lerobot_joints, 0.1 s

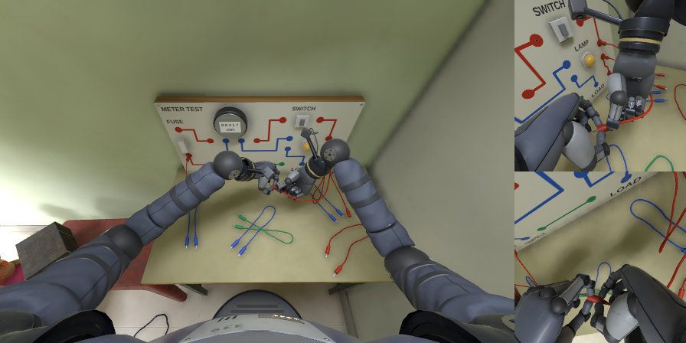R joints 26 23 -26 102 61 -99 100, 461 -61 165, -33 85 -41, 36 -29 -89, 1, tips 18 34 106, 18 56 108, 6 44 67, -10 40 59, -21 40 53. L joints 36 19 -52 105 40 -68 37, 479 -54 159, -19 -33 -93, -87 49 0, 2, tips 18 -34 106, 19 -56 108, 7 -44 65, -10 -42 58, -21 -42 52. Torso joints 750. Base. Head 0 52. Camera 126 0 695, 62 0 -78, 0 -100 0
{"right_j1.pos": 26.1, "right_j2.pos": 22.7, "right_j3.pos": -25.8, "right_j4.pos": 101.9, "right_j5.pos": 61.3, "right_j6.pos": -98.6, "right_j7.pos": 99.8, "right_grip.pos": 1, "right_thumb_x.pos": 17.7, "right_thumb_y.pos": 34.1, "right_thumb_z.pos": 106.3, "right_index_x.pos": 18.5, "right_index_y.pos": 56.4, "right_index_z.pos": 108.1, "right_middle_x.pos": 6.4, "right_middle_y.pos": 43.8, "right_middle_z.pos": 66.8, "right_ring_x.pos": -9.7, "right_ring_y.pos": 39.9, "right_ring_z.pos": 59.2, "right_little_x.pos": -21.3, "right_little_y.pos": 40.2, "right_little_z.pos": 53.5, "left_j1.pos": 36.0, "left_j2.pos": 19.3, "left_j3.pos": -51.9, "left_j4.pos": 105.1, "left_j5.pos": 39.9, "left_j6.pos": -68.1, "left_j7.pos": 36.8, "left_grip.pos": 2, "left_thumb_x.pos": 17.6, "left_thumb_y.pos": -33.7, "left_thumb_z.pos": 106.4, "left_index_x.pos": 18.8, "left_index_y.pos": -56.5, "left_index_z.pos": 108.3, "left_middle_x.pos": 6.7, "left_middle_y.pos": -44.0, "left_middle_z.pos": 65.2, "left_ring_x.pos": -10.2, "left_ring_y.pos": -42.3, "left_ring_z.pos": 58.0, "left_little_x.pos": -21.4, "left_little_y.pos": -41.7, "left_little_z.pos": 52.2, "t1.pos": 749.7, "forward.pos": 0.0, "left.pos": 0.0, "turn_left.pos": 0.0, "pan.pos": 0.0, "tilt.pos": 51.6}

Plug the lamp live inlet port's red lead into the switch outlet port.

{"right_j1.pos": 26.1, "right_j2.pos": 22.7, "right_j3.pos": -25.8, "right_j4.pos": 102.0, "right_j5.pos": 61.2, "right_j6.pos": -98.6, "right_j7.pos": 99.8, "right_grip.pos": 0, "right_thumb_x.pos": 18.1, "right_thumb_y.pos": 42.0, "right_thumb_z.pos": 103.1, "right_index_x.pos": 20.5, "right_index_y.pos": 47.3, "right_index_z.pos": 103.0, "right_middle_x.pos": 6.4, "right_middle_y.pos": 43.8, "right_middle_z.pos": 64.7, "right_ring_x.pos": -9.7, "right_ring_y.pos": 40.8, "right_ring_z.pos": 57.2, "right_little_x.pos": -21.2, "right_little_y.pos": 41.1, "right_little_z.pos": 52.1, "left_j1.pos": 36.0, "left_j2.pos": 19.3, "left_j3.pos": -51.9, "left_j4.pos": 105.1, "left_j5.pos": 39.9, "left_j6.pos": -68.1, "left_j7.pos": 36.8, "left_grip.pos": 4, "left_thumb_x.pos": 17.6, "left_thumb_y.pos": -31.7, "left_thumb_z.pos": 106.4, "left_index_x.pos": 18.8, "left_index_y.pos": -58.5, "left_index_z.pos": 108.3, "left_middle_x.pos": 6.7, "left_middle_y.pos": -44.0, "left_middle_z.pos": 65.3, "left_ring_x.pos": -10.2, "left_ring_y.pos": -42.4, "left_ring_z.pos": 56.5, "left_little_x.pos": -21.5, "left_little_y.pos": -41.9, "left_little_z.pos": 51.5, "t1.pos": 749.7, "forward.pos": 0.1, "left.pos": 0.0, "turn_left.pos": 0.0, "pan.pos": 0.0, "tilt.pos": 51.6}
